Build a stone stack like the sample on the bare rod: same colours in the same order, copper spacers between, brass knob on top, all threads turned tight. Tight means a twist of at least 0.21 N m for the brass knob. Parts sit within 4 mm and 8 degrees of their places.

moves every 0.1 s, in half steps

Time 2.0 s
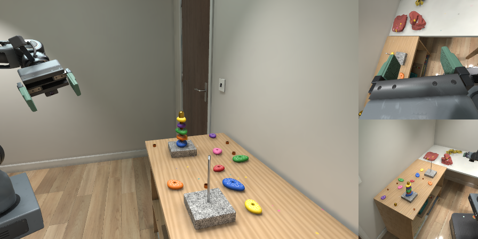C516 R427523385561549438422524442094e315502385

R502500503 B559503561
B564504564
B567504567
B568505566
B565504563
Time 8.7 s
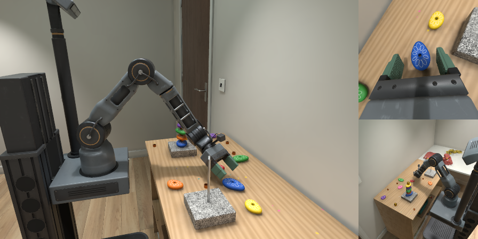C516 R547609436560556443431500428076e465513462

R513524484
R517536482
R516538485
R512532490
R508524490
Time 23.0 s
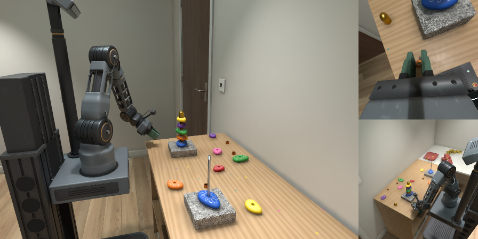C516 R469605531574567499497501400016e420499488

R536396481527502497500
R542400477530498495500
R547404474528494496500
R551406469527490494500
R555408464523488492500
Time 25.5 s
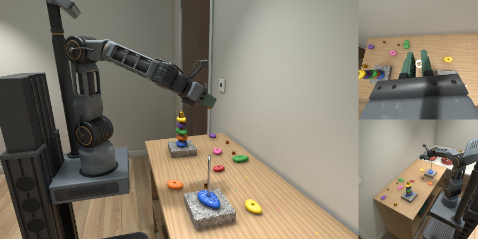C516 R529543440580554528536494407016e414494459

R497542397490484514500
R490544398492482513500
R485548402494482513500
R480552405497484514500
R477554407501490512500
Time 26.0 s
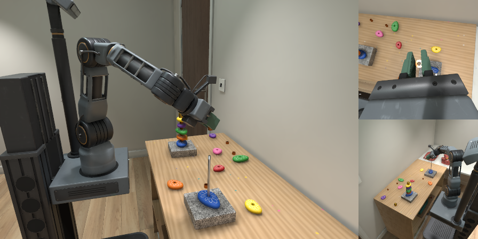C516 R526555413567564536551494414016e429496446

R476552413504496509500
R479542428504502507500
R483530449503506505500
R491516475
R497506492499502503500
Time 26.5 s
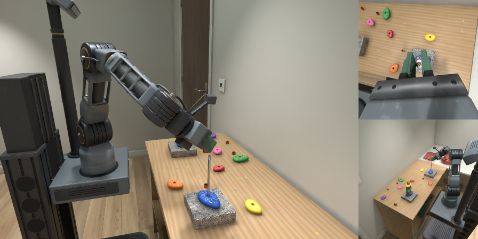C516 R521564397564567538551500414016e435500436

hold
hold
hold
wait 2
R509502511
R518504519502500499500
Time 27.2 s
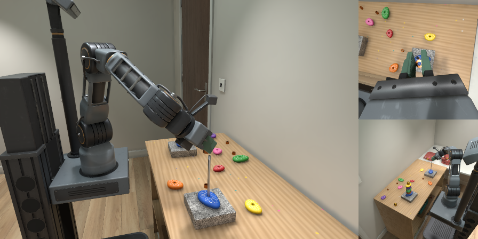C516 R521565397564567538551500414016e435500436

R517514518
R509522511
R503526505
R501526502
R500524500
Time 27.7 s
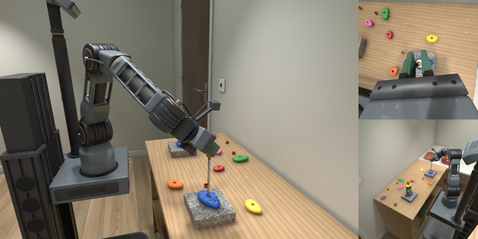C516 R524569401564567538551500414016e437501436

R499520498
R500512500
hold
R500500500501500502500
R500498500
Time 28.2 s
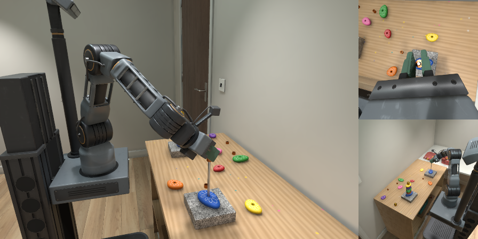C516 R524573401564567538551501414016e438502435

hold
R500502500
R500518500
R500540500
R500568500
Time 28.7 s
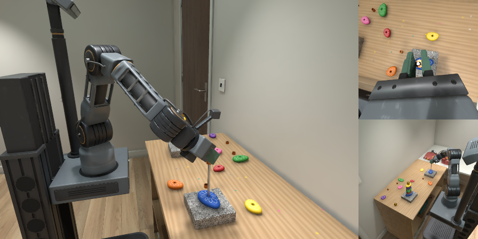C516 R524575401563567538551501414016e439503434

R500590500
R500598500
R502592499
R500572500
R500550500
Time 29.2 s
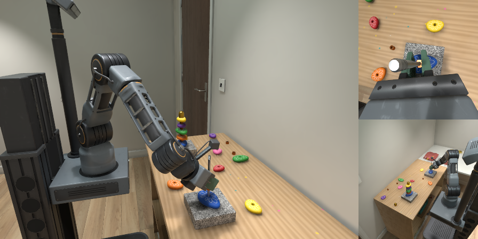C516 R524599401563567539551502414016e446509426

R500532500
R502522499
R502510499
hold
R500502500
hold
R500502500500500500515
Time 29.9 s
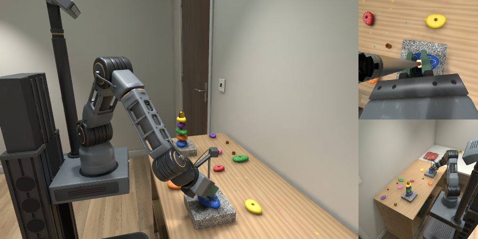C516 R524604401563567539551501414016e448511425

hold
hold
hold
hold
hold
R499498498
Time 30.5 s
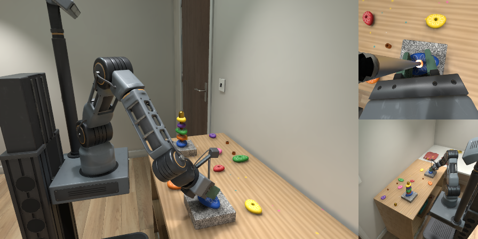C516 R524604401563567539551501414031e448512425

R483490492
R463482488499500498500
R438470500496498498500
R423464517493496497540
R421472547491486497540
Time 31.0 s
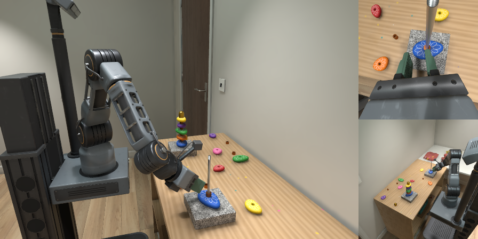C516 R511597402564567538553497415031e440506428

R427488575492476498540
R439508593496470501540
R448522599498466501540
R457538598504462502539
R462546592507462503500
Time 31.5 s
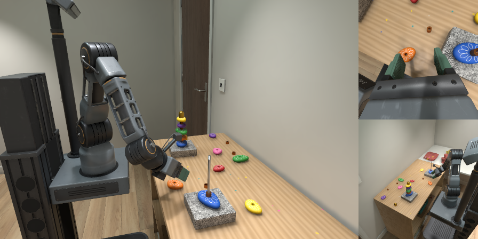C516 R496602426551567553575496434072e434500436

R471542569508472504500
R480534549506484506500
R489520527505492504500
hold
hold
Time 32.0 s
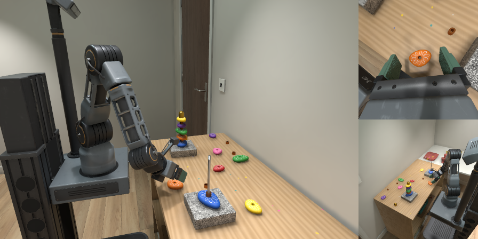C516 R493608434543566561581501442088e439502435

hold
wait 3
R504514507
R508530512499498503500
R511542517499496503500
R511542517
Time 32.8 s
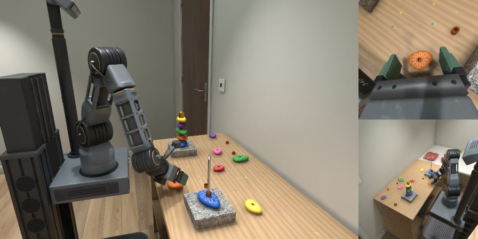C516 R494612436542567561582501443088e443505433

R509536513
R507526510
R503514505
hold
hold
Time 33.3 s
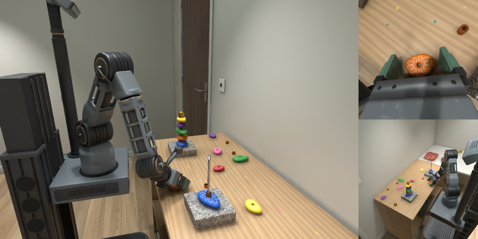C516 R495619439541567562582501443088e448508431

R500500500500500500460
R500500500500500500460
R500500500500500500460
R500498500500500500460
R500500500500500500460
R500500500500500500460
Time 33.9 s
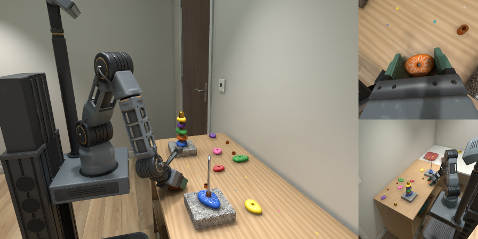C516 R495619439541567562582501443068e448508431

R500500500500500500490
R500500500500500500490
R500500500500500500490
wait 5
R502480496499500498500
R504458492498502497500
R510432482493510497500
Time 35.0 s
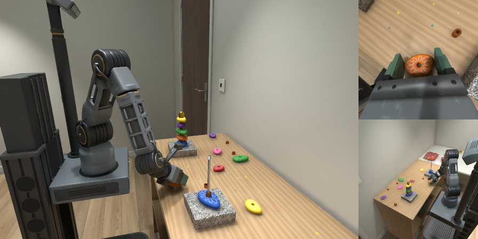C516 R496613438543567560582499442068e445506433

R515416468492520498500
R522408457493528500500
R526410452494534502500
R528414448496538501500
R529416445497538499500
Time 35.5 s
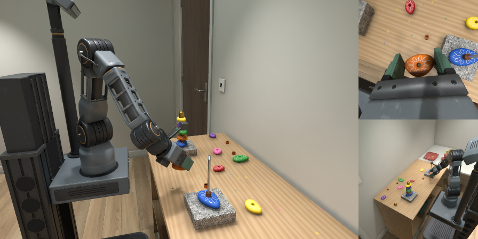C516 R502590426557571542562496422068e429497445

R529422442500538500500
R530428440503536501500
R531430439506536498500
R532434436506536498500
R534440432508538497500
